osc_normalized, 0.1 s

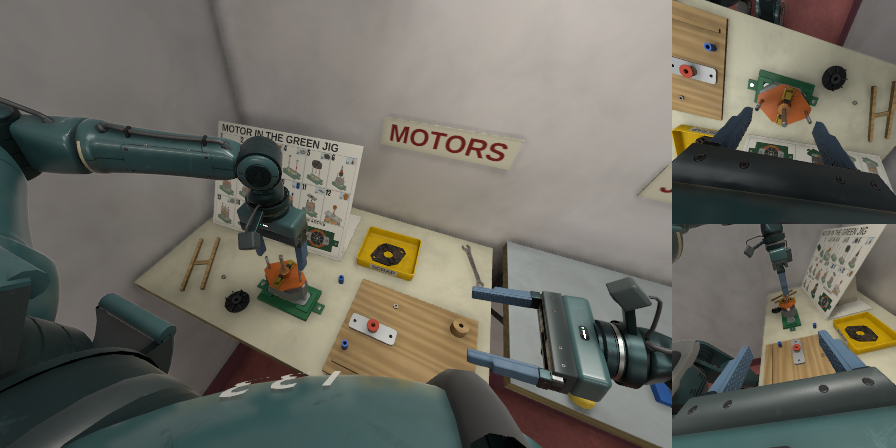R 340 -85 199, 1 95 -31, 100 -1 0, 92. L 357 267 152, -1 0 -100, -3 100 0, 84. Base. Head 24 44. Camera 104 34 556, 66 29 -69, 41 -91 0

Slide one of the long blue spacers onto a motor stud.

[0.000, 0.000, 0.000, 0.000, 0.000, 0.000, -0.67, 0.030, -0.040, 0.043, -0.001, -0.003, 0.028, 0.19, 0.000, 0.000, 0.000, 0.000, 0.000]
